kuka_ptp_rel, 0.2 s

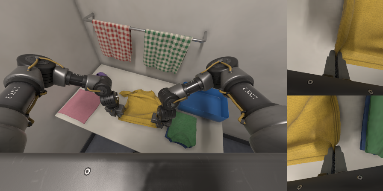R joints 77 12 -120 116 -60 -28 24, 349 -93 79, 3 8 -100, -25 -96 -9, 3. L joints 80 25 -119 108 -56 -16 -23, 414 165 82, -3 -8 -100, -22 -97 9, 3. Torso joints 854. Base. Head 0 56. Camera 121 0 758, 56 0 -83, 0 -100 0

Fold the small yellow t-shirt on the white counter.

R: GRIP(2.5)
L: GRIP(1.1)
